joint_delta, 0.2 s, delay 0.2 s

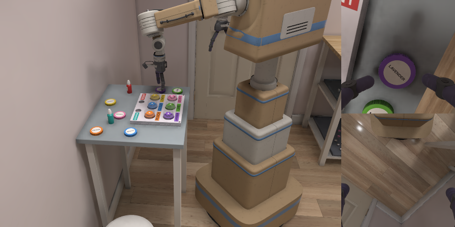R joints 89 -7 -96 76 -84 1 83, 359 -22 938, -2 0 -100, 0 100 0, 126, tips 0 -74 146, 0 74 147. L joints 67 53 -93 91 -68 -15 -71, 351 381 810, 1 0 -100, 96 -30 1, 60, tips 0 38 138, 0 -38 139. Torso joints 562. Base. Camera -885 1088 1559, 71 -44 -54, -54 -84 -2

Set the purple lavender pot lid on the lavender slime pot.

R500500500499500500499500i500500500 L491496497486512500489501t500501500i500500500 B500500500
